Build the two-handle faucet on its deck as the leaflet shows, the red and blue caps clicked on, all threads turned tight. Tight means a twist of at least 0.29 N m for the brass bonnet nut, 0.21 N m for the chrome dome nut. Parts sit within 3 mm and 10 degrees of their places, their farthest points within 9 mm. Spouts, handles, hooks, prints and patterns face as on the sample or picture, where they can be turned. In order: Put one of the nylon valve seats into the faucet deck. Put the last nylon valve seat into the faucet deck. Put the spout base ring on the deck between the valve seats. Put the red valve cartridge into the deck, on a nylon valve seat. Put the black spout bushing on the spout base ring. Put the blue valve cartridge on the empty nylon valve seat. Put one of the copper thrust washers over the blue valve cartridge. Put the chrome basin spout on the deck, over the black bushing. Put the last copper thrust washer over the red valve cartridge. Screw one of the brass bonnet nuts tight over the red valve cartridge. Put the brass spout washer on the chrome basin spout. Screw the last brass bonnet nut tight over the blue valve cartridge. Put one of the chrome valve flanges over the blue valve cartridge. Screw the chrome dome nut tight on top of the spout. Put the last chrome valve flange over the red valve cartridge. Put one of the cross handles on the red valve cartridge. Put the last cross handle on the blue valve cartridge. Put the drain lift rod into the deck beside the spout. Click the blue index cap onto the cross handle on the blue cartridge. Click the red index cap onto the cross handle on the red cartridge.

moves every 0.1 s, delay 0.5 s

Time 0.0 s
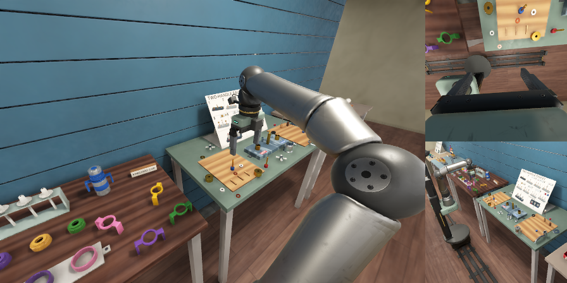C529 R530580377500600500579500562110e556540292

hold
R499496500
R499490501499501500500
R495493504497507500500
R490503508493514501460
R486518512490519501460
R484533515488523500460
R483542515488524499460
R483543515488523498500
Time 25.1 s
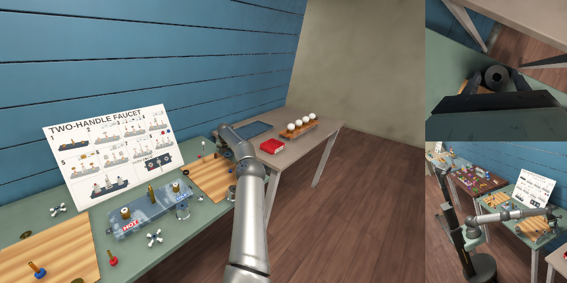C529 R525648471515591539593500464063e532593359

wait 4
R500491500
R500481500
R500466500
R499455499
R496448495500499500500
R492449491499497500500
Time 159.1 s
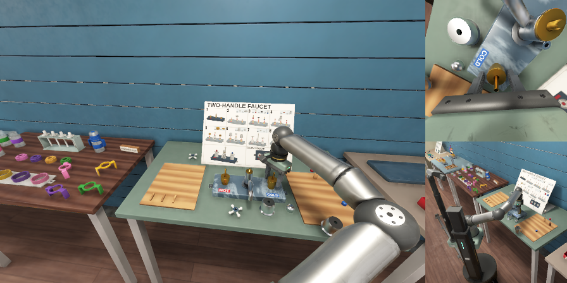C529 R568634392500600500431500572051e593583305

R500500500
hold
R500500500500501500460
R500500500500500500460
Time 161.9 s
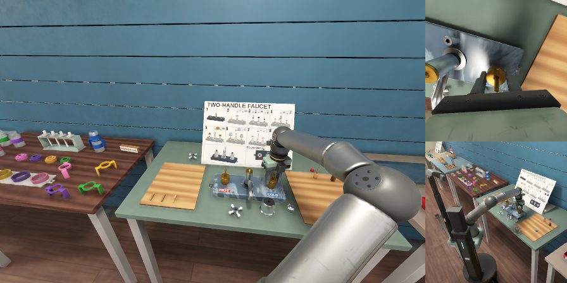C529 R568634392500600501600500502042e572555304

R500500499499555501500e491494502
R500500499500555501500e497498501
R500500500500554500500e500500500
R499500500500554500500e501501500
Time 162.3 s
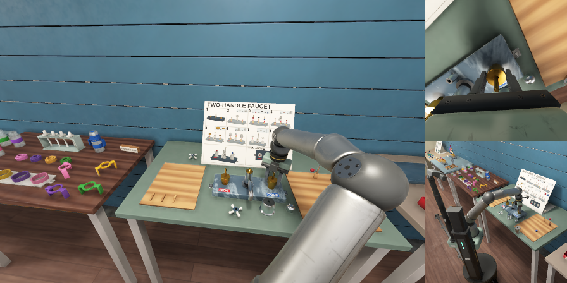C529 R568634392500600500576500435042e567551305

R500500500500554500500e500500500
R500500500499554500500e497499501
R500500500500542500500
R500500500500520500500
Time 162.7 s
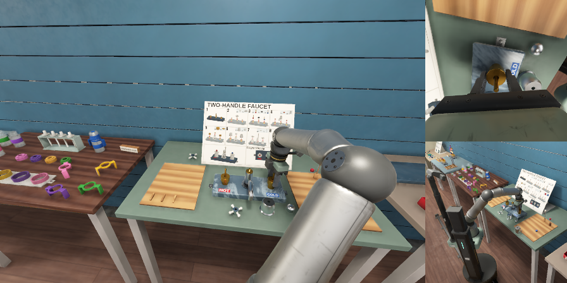C529 R568634392500600500493500400042e563549306

hold
hold
R500500500500500501510
R500500500500500501509
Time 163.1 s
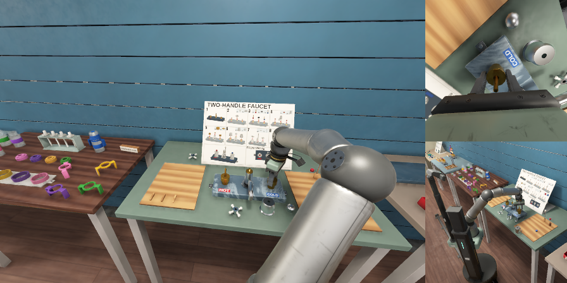C529 R568634392500600500429500429042e562548306

hold
hold
R500500500500497500500
R500500500500477500500
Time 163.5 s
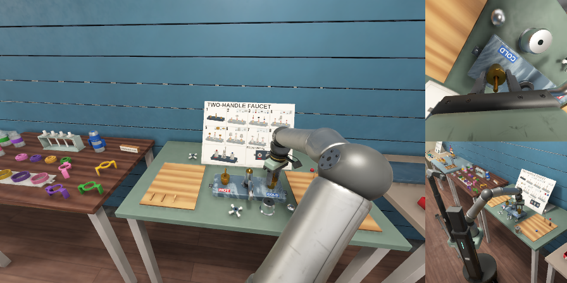C529 R568634392500600500418500443042e561548306

R500500500500456500500
R500500500500447500500
R500500500500446500500
R500500500500446500500
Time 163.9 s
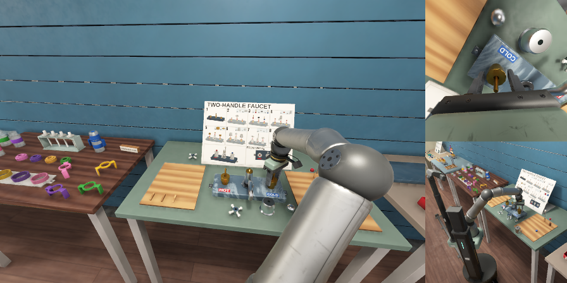C529 R568634392499600500418499442051e561548306

R500500500500446500500
R500500500500446500500
R500501500500446500500
R500501500501446501500
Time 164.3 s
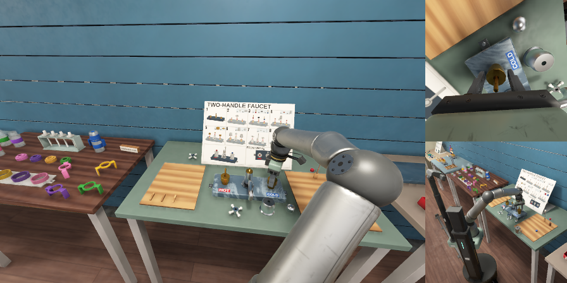C529 R568634392499600500469500405051e568552305

R500500500500445501500
R500500500500445500500
R499500500500446500500
R500500499500446500500
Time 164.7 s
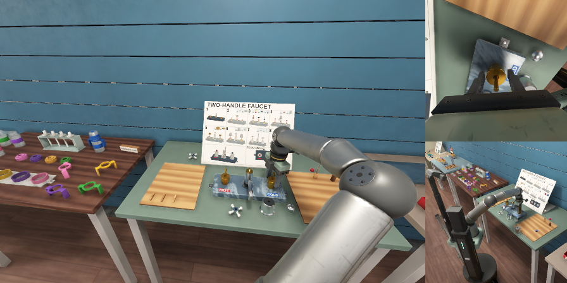C529 R568634392500600500548500412051e576558304

R500501500500446500500
R500501500501446500500
R500500500501446500500
R500500500500445500500e512520503
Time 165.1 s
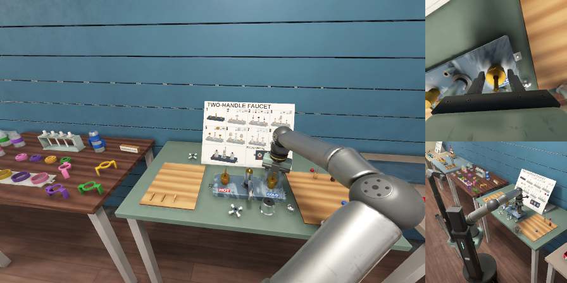C529 R568634392499600500597501477051e582566303

R500500501500445500500
R501500500500446500500
R500500500500446500500
R500501500500446500500
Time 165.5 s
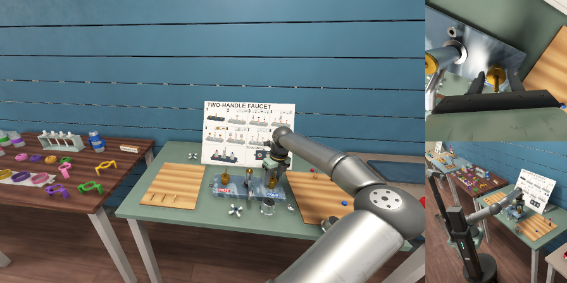C529 R568634392499600500589501546051e586571303

R500500500500446500500e503507501
R500500500500446500500
R500500500501445500500e500501500
R500501500500446501500e500500499
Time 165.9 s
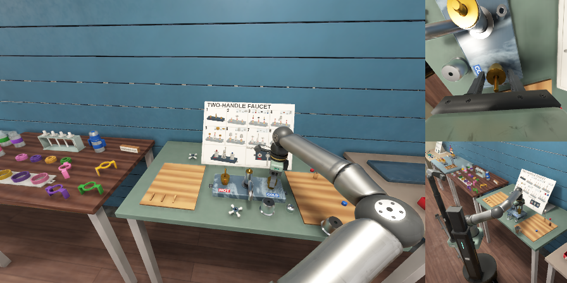C529 R568634392499600500516500599051e592581305

R499499499500446500500
R500500501501445500500
R500500500500449501500e501502500
R500500500500469500500
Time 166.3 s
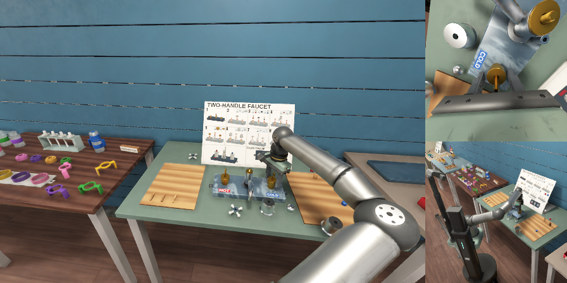C529 R568634392500600500438500579051e593584305

R500500500500489500500
hold
R500500500500500500460e498496500
R499500500500501500460
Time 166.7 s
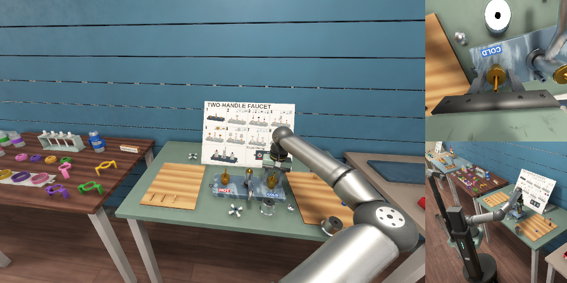C529 R568634392499600500400499508051e593586306

R500500500500501500460
R500500500500500500490
R500500500500504500490
R500500500500523500490
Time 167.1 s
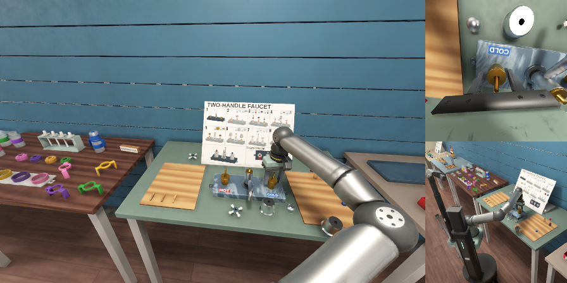C529 R568634392499600499401499490048e593585306

R500500500500543500500
R500500500500552499500
R500500500500554499500
R500500500499555500500e492485498
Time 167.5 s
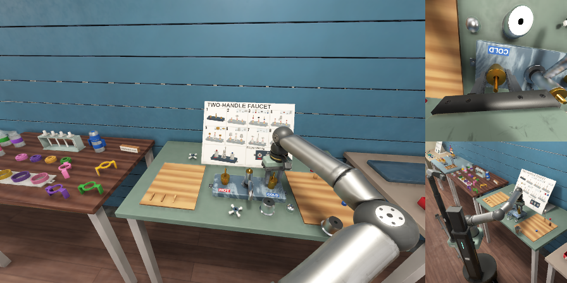C529 R568634392499600500400499491042e593584306

R501500500499555500500
R501500500499555499500
R501500500499555499500
R501500500499554500500
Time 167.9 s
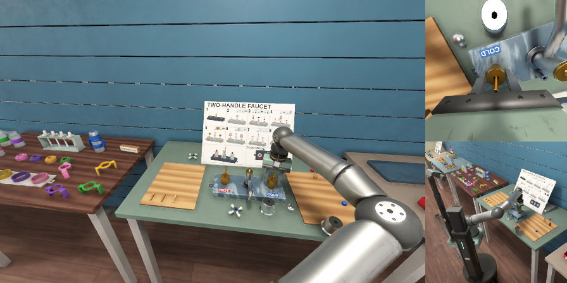C529 R568634392499600500410499543042e591579305

R501500500498554500500
R501500499498555500500
R500500499498555500500
R500500499498554500500
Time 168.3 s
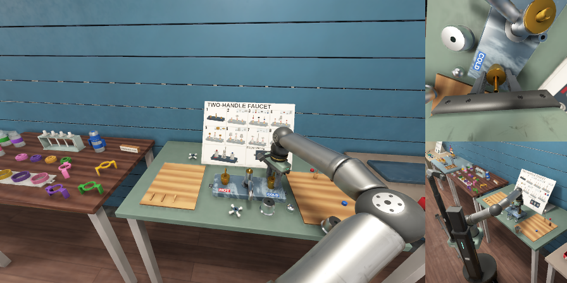C529 R568634392499600501481499598042e586570303

R500500499498554501500
R500500499498555501500
R500500499498555501500
R500500499498554501500
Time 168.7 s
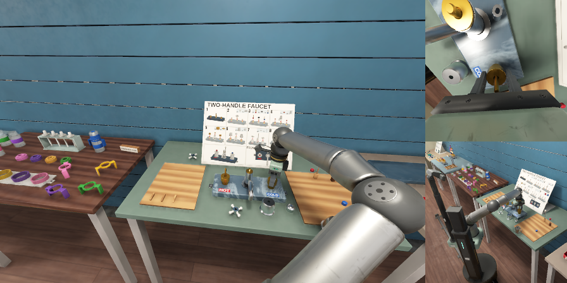C529 R568634392499600501559499581042e579562303

R500500499499554501500
R500500499499555501500
R500500499499555501500
R500499499500554501500
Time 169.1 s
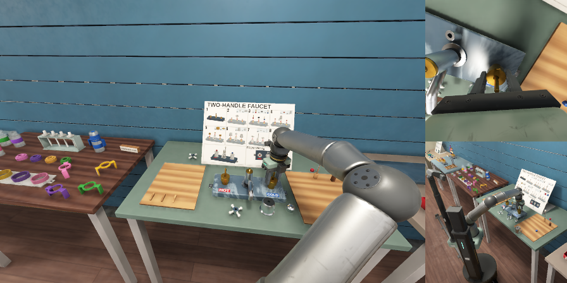C529 R568634392500600501599500512042e572555304

R500499499500554501500e492495502
R500499499500554501500e500500500
R500499500500555501500e503501499
R500499500500555501500e502501500
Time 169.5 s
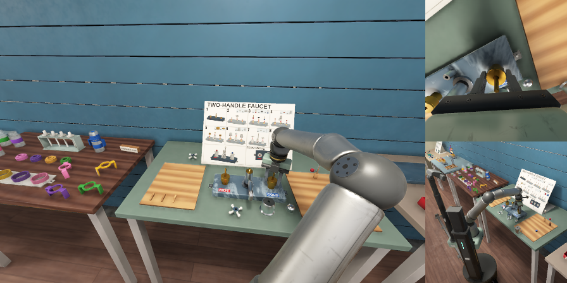C529 R568634392500600500576500435042e565550305

R500499500500554500500e501500500
R500499500500554500500e500500500
R500499500500551500500
R500499500500532500500e497499501
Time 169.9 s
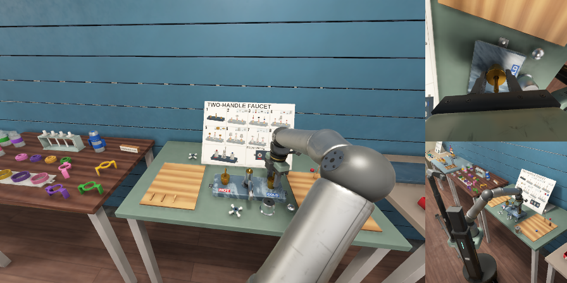C529 R568634392500600500504500400042e563549306

hold
hold
hold
hold
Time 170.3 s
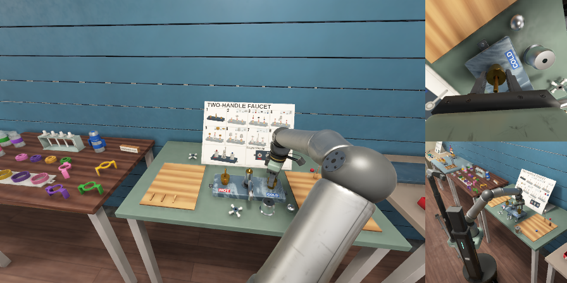C529 R568634392500600500430500429042e562548306

R500499500500500500510
R500499500500500500509
R500500500500497500500
R500501500500481500500
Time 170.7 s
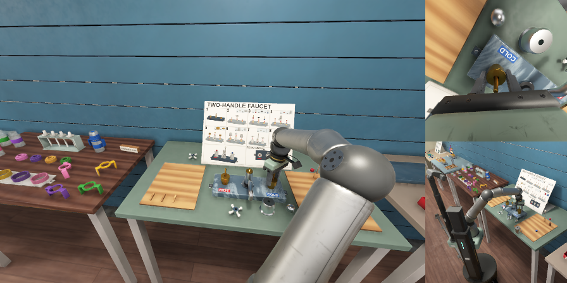C529 R568634392500600500418500443042e562548306

R500501500500464501500
R500500500500456500500
R500500500500455500500
R499500499500455500500
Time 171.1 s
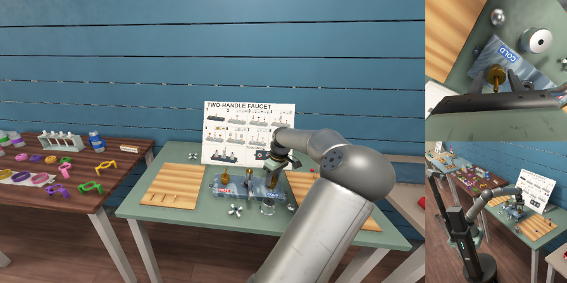C529 R568634392500600500419500442051e562548306

R500500500500458500500
R500500500500474500500
R500500500500491500500
hold
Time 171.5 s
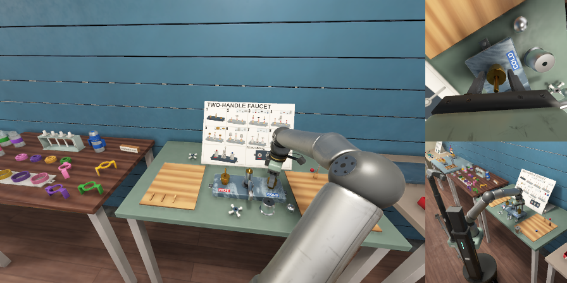C529 R568634392499600500467500406051e568552305

R500500500500500500460
R500501500500500500460
R500500500500500500460
R500500500500500500490
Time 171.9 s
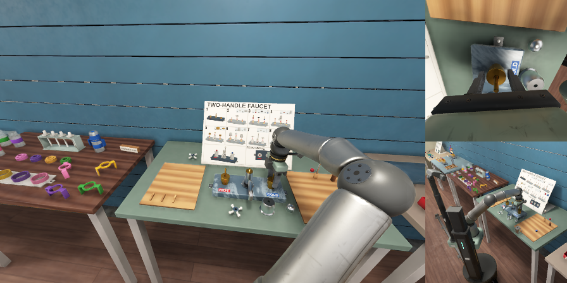C529 R568634392499600500507500400051e572555304

R500500500500502500490
R500500500499509500490
R500500500499515500500
R500500500499512500500
hold
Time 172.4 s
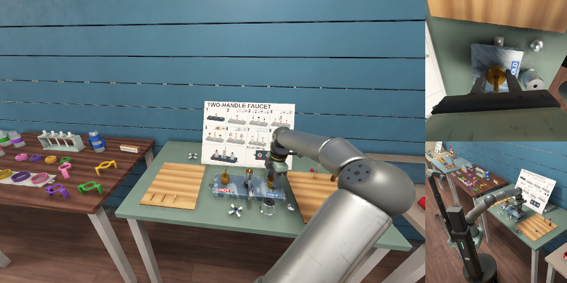C529 R568634392500600500507500400042e572555304

hold
R500500500499509500500
R500500500499516500500
R500499500499511500500
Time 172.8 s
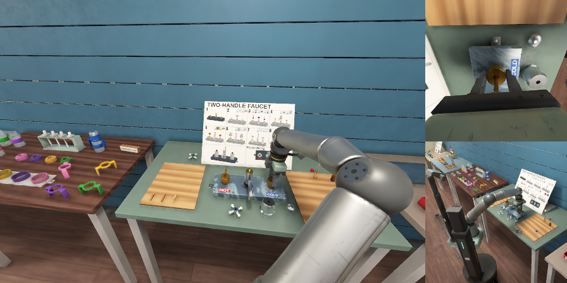C529 R568634392500600500491500400042e570554304

R500499500499504500500
hold
hold
R500499500499509500500
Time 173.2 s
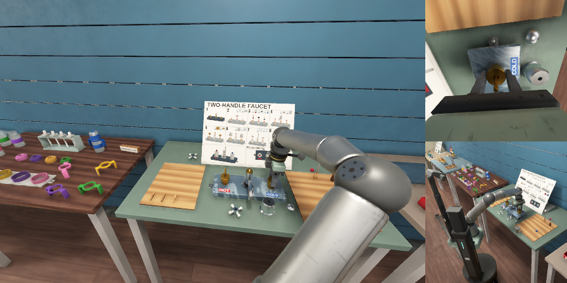C529 R568634392500600500482500402042e570553304

R500499500499516500500
R500499500499512500500
hold
hold
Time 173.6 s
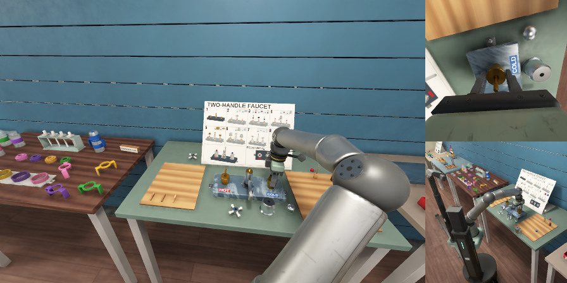C529 R568634392500600500475500403042e569553304

R500499500499500500510
R500499500499500500509
hold
R500501499
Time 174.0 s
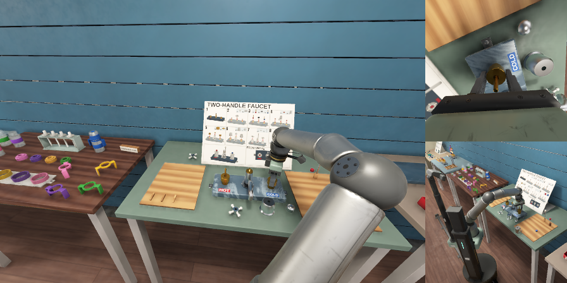C529 R568634392500600500460500408042e567552305

R500501499500496500500
R500501500500477501500
R500500500500458501500
R501500500501449500500
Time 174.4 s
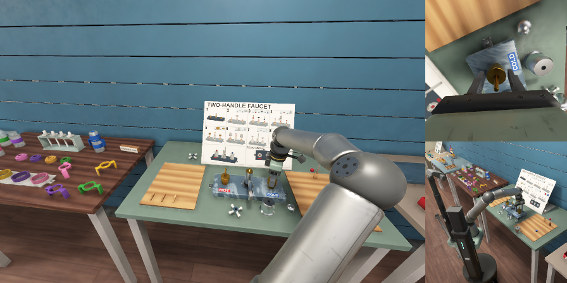C529 R568634392500600500460500408051e567552305

R500500500501447500500
R500500500500447500500
R500500500500448500500
R500500500500448500500
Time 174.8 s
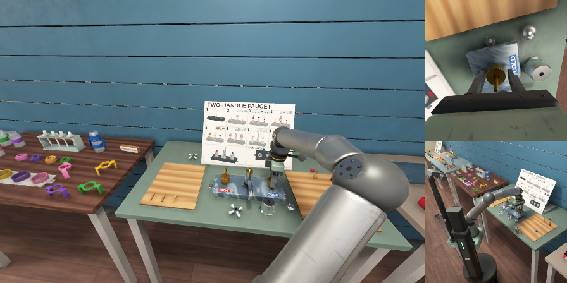C529 R568634392499600500492499400051e571554304

R500500500500447500500
R500500500500447500500
R500501499500447500500
R500501500500447500500
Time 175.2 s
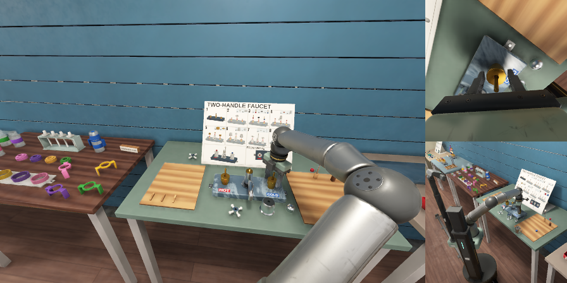C529 R568634392499600500566500425051e578560303

R500500500500447500500
R500500500500447500500
R500500500500447501500
R500500500500447501500e511520502
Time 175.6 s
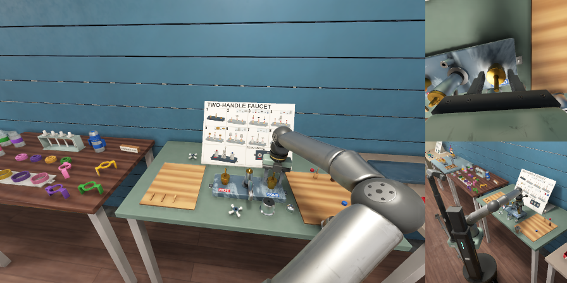C529 R568634392499600500600501496051e584567303

R500500500501447500500
R500500500501447500500
R500500500500447500500
R500501500500447500500
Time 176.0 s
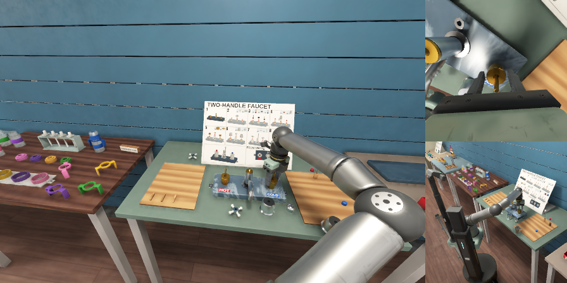C529 R568634392499600499579501561051e587573304

R500500500500447500500e502504501
R500500500501447500500e501501500
R500500500501447500500e499497499
R500501500500448500500
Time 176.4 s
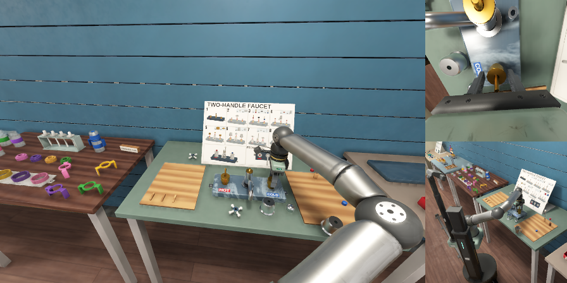C529 R568634392499600500501500600051e592582305

R500499500500448500500e502506502
R500500501500447501500e501502500
R500500500500450501500
R500500500500469500500
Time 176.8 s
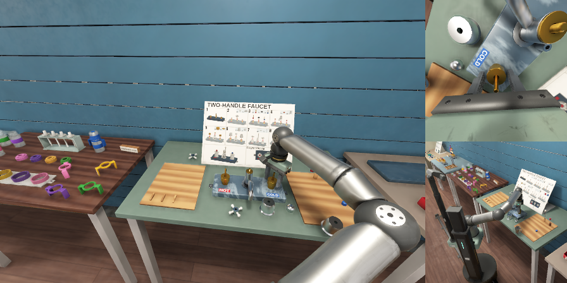C529 R568634392500600500428500570051e592583305

hold
hold
R500500500500500500460
R500500500500500500460
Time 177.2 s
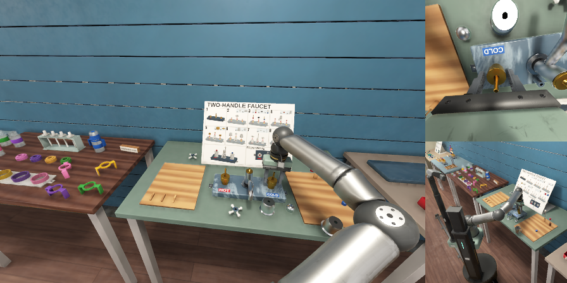C529 R568634392499600500400499508051e593584306

R500500500500500500460
R500500500500500500490
R500500500500504500490
R500500500500523500490
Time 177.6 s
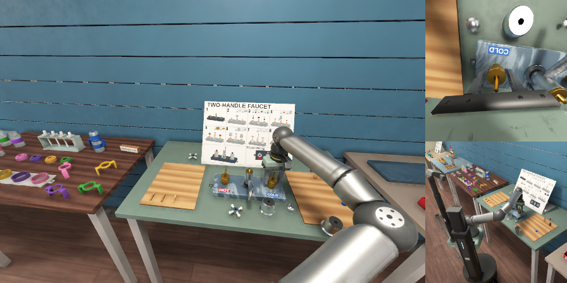C529 R568634392499600500400499490051e593585306

R500500500500543500500
R500500500500553500500
R500500500500554500500
R500500500499554500500
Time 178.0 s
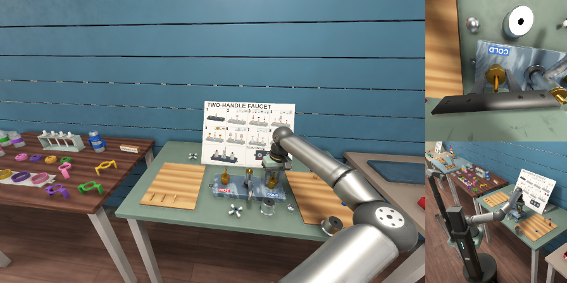C529 R568634392499600500400499492042e593585306

R501500500499555500500
R501500500499555500500
R501500500499554499500
R501500500499554499500
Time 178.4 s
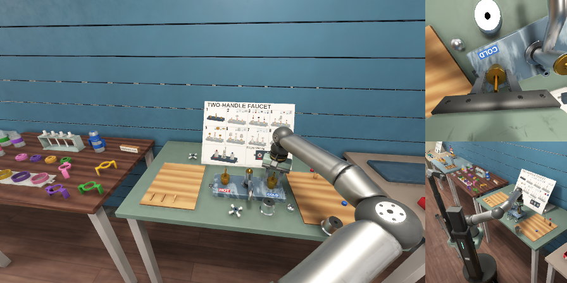C529 R568634392499600500420499560042e591578304

R501500500498555500500e488485501
R501500499498555500500
R501500499498554500500
R500500499498554500500
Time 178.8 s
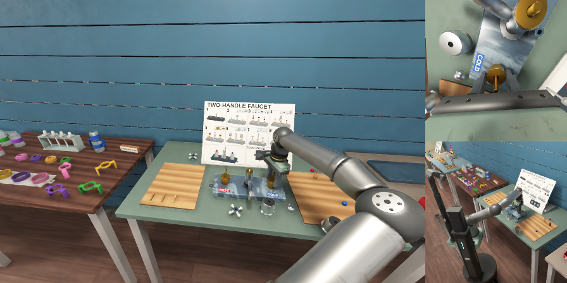C529 R568634392499600501490499600042e586570303

R500500499498555500500
R500500499498555500500
R500500499498554501500
R500500499498554501500
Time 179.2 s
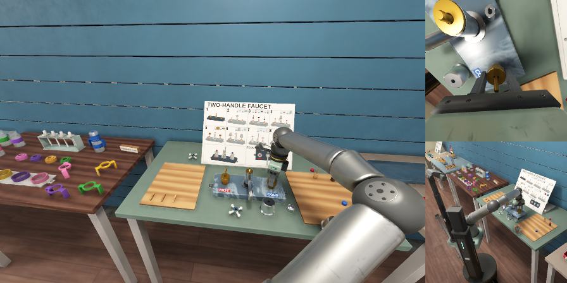C529 R568634392499600501559499581042e582565303

R500500499498555501500
R500500499499555501500
R500500499499554501500
R500500499499554501500
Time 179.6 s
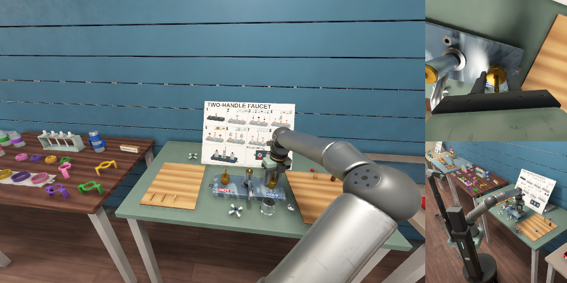C529 R568634392500600501600500502042e573556303

R500500499500554501500e490494502
R500500499500554500500e497498501
R500500500500554500500e498498501
R500500500499555500500e499499501
